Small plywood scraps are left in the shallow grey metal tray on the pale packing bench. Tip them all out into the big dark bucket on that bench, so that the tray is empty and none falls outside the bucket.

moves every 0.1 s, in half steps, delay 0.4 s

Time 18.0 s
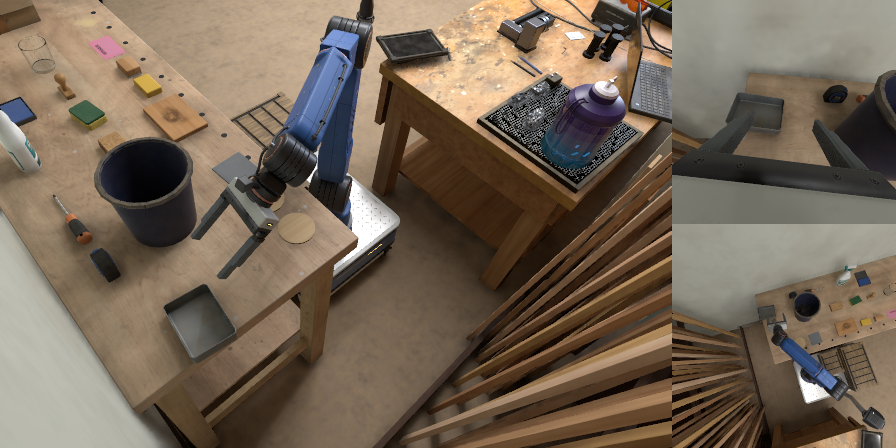C554 R447721386439566455441500580123

hold
hold
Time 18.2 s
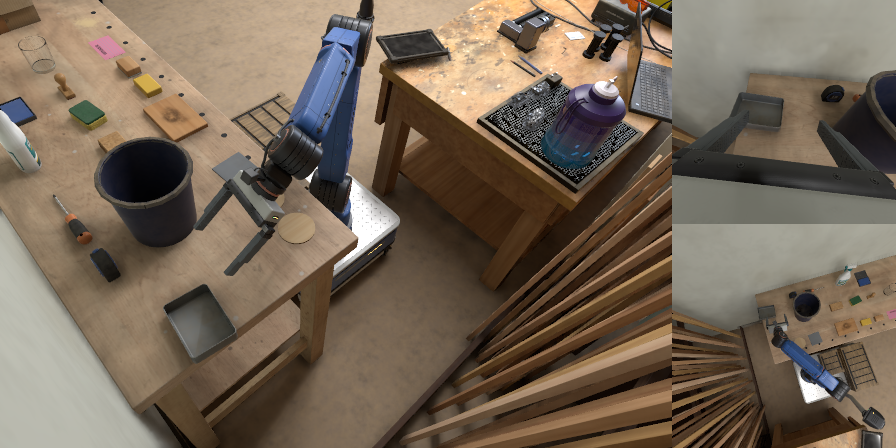C554 R449719387439566455440500580128

hold
hold
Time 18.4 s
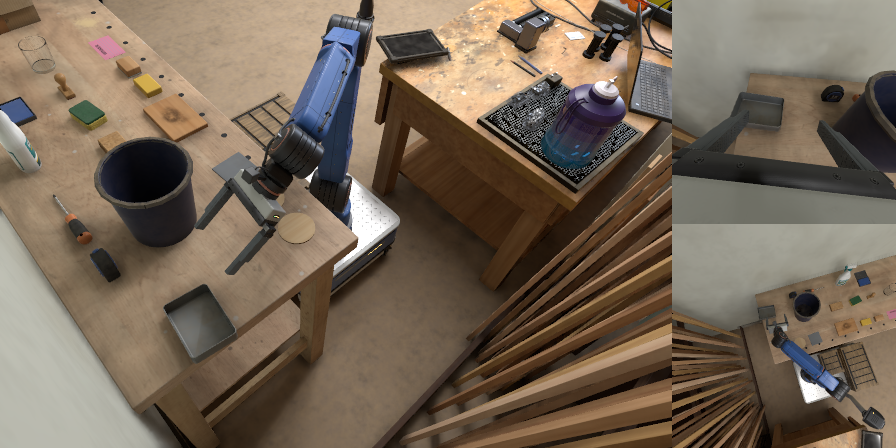C554 R449718388439566455440500580128

hold
hold
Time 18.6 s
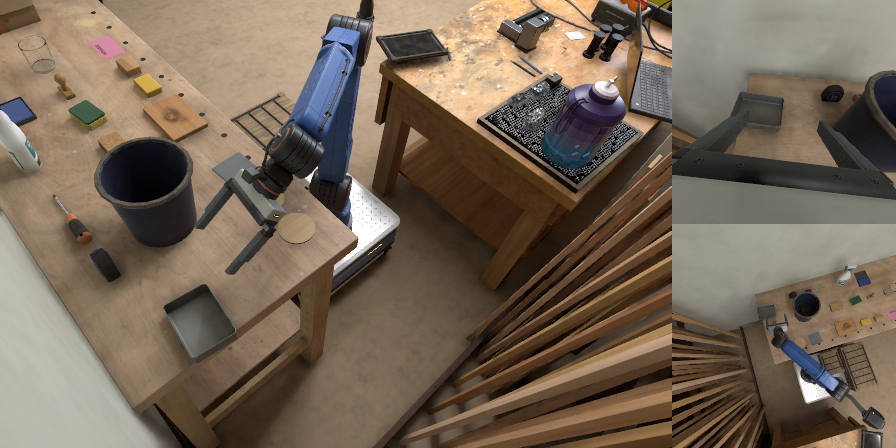C554 R449718388439566455440500580128

hold
hold
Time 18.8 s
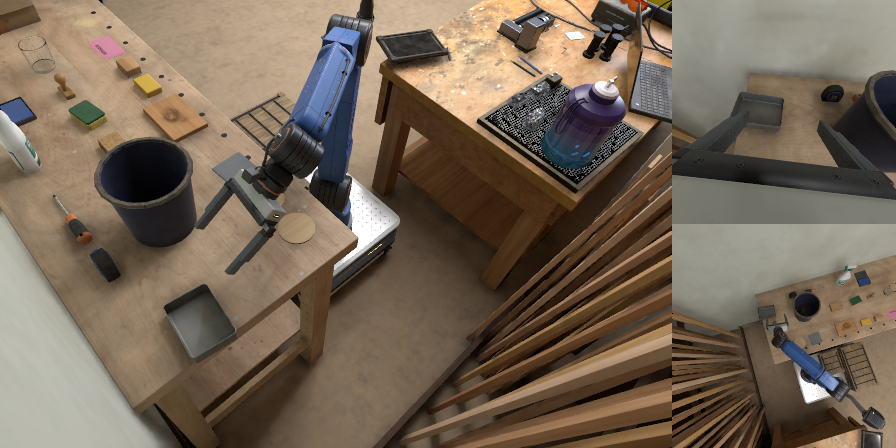C554 R449718388439566455440500580128

hold
hold
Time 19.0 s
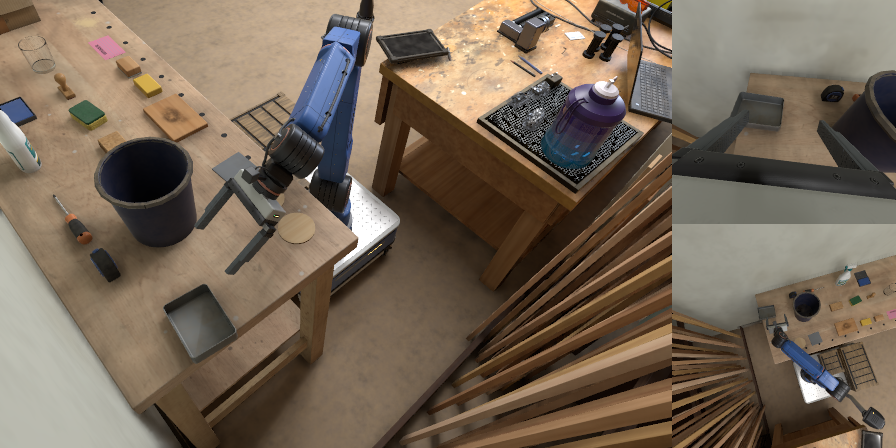C554 R449718388439566455440500580128

hold
hold
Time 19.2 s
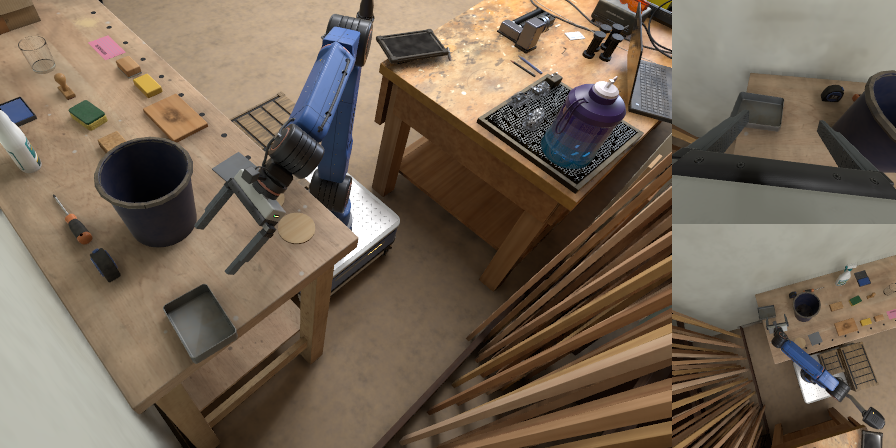C554 R449718388439566455440500580128

done
